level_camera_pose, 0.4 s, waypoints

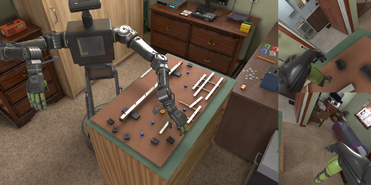R -477 763 748, 0 100 0, 14 0 -99, 96, tips 15 -12 123, 21 106 124, 4 106 125, -13 107 122, -28 104 102. L 180 1002 725, 1 100 0, -76 0 65, 57, tips 15 -11 124, 24 -83 125, 6 -83 125, -10 -40 66, -21 -39 59. Base. Camera 1926, -2 70 72, 100 3 0
R381691437500600500514500401096t500500500i500500500m500500500r500500500l500500500 L545751431501600500424500565057t500500500i500500500m500500500r500500500l500500500 B500500500

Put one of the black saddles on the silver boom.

L537750422500600499431500572057m501500500r500500501l500500499
